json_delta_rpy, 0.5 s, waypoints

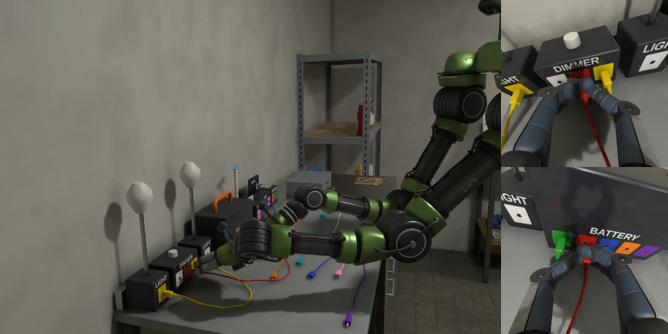R 760 16 46, 83 -24 -50, -12 -96 26, 0, tips 0 -8 144, 12 -2 142, -12 13 147. L 851 239 46, 86 -19 -48, -35 -90 -27, 0, tips 0 10 145, 12 4 141, -12 -11 146. Base. Camera 543 1237 526, 16 -97 -20, -99 -15 -4

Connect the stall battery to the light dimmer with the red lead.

{"right": {"position": {"x": 13.1, "y": -2.7, "z": -0.8}, "rotation": {"roll": -0.1, "pitch": 0.2, "yaw": 0.2}, "thumb": {"thumb_x": 0.0, "thumb_y": 12.0, "thumb_z": -5.6}, "index": {"index_x": 0.0, "index_y": -3.3, "index_z": -2.0}, "middle": {"middle_x": 0.0, "middle_y": -24.3, "middle_z": -12.5}}, "left": {"position": {"x": 13.7, "y": -2.6, "z": -1.8}, "thumb": {"thumb_x": 0.0, "thumb_y": -10.8, "thumb_z": -4.5}, "index": {"index_x": 0.0, "index_y": 2.6, "index_z": -1.5}, "middle": {"middle_x": 0.0, "middle_y": 23.4, "middle_z": -12.5}}, "base": {"forward": -0.1, "left": -0.2, "turn_left": 0.0}}
